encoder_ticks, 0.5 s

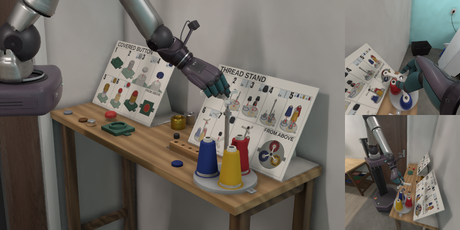R joints 4 33 6 114 44 -23 19, 620 -5 269, 50 34 -80, 57 -82 0, 12, tips 16 28 125, 15 66 126, 7 44 68, -10 41 60, -21 40 55. Torso joints 813. Base. Camera 359 -1384 674, 8 94 -32, 100 -9 0
2091,2429,2119,3345,2552,1783,2260,12,16,28,125,15,66,126,7,44,68,-10,41,60,-21,40,55,813,0,0,2048

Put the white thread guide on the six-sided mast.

2125,2458,2125,3311,2513,1794,2270,0,17,34,124,15,59,124,7,44,68,-10,41,60,-21,40,54,813,0,0,2048
